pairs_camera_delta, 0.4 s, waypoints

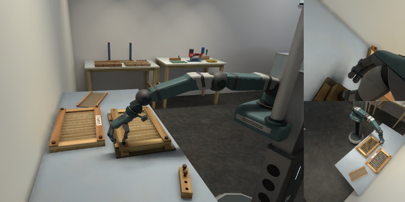R -155 185 967, -5 93 37, -98 3 -20, 26, tips 15 26 124, 24 68 125, 7 68 125. Base. Camera 617, 5 -93 -37

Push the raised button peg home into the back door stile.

position x=+9 y=-5 z=-8 rotation rx=+0.1 ry=-0.3 rz=-0.5 grip=-1 thumb thumb_x=+0 thumb_y=+1 thumb_z=+0 index index_x=+0 index_y=+0 index_z=+0 middle middle_x=+0 middle_y=+0 middle_z=+0 | base forward=+0 left=+0 turn_left=+0.0
